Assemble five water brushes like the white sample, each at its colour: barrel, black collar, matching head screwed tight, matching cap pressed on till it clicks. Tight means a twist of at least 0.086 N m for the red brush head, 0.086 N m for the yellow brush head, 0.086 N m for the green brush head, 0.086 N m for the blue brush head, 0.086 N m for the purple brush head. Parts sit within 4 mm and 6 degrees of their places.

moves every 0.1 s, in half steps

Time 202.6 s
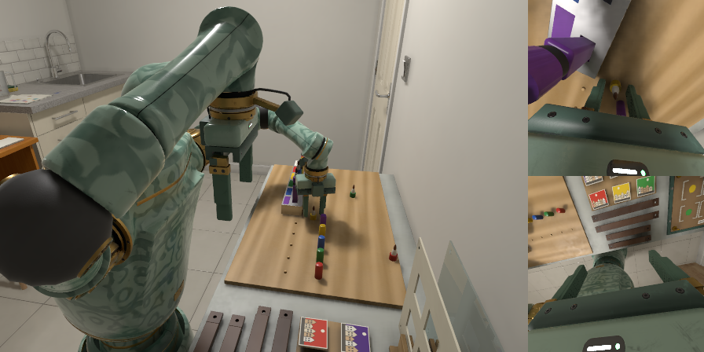C525 R489564365499600500480500402110e456537308 L537641474500600500600500505038e500578536

L498512500
hold
hold
L500498500500500500475
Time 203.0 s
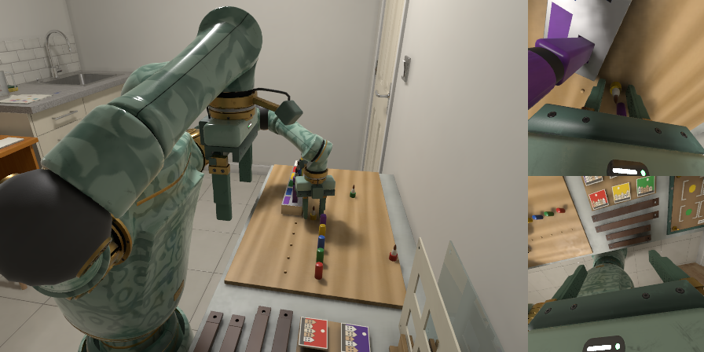C525 R489564365500600500480500402110e456537308 L537642474500600500600500505038e500579536

hold
hold
hold
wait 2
L498468502500498500500
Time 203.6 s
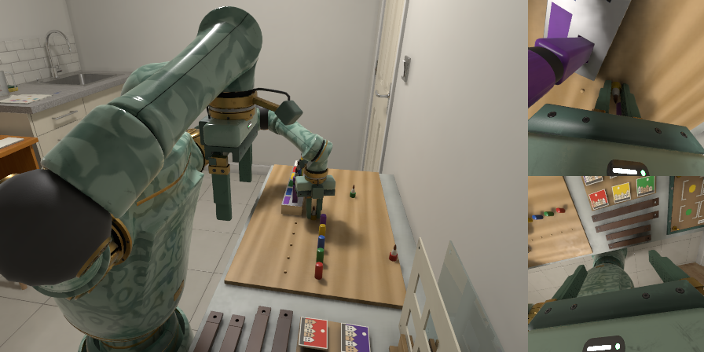C525 R489564365499600500480500402110e456537308 L537642474500600500600500505018e500579536

L500436506500492500500
L505422518500482500500
L510422531500472500500
L514428539500466502500
